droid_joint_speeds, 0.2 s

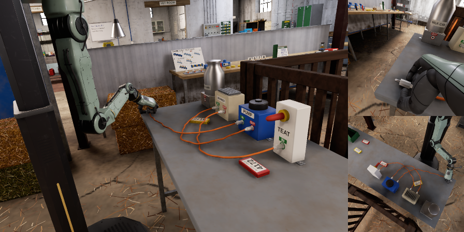R joints -37 -4 112 -20 -70 65, 508 274 -2, 14 39 -91, 94 -33 0, 15, tips 23 32 128, 23 80 130, 8 53 90, -14 48 80. Torso joints 680. Base. Camera -130 -1016 482, 51 79 -34, 82 -57 -9

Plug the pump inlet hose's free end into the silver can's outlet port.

[0.00, 0.00, 0.02, 0.00, -0.01, -0.01, 0.92, 0.000, 0.024, -0.002, 0.005, -0.015, 0.000, 0.000, 0.000, 0.000, 0.000, 0.000, 0.000, 0.000, 0.000, 0.000, 0.00]
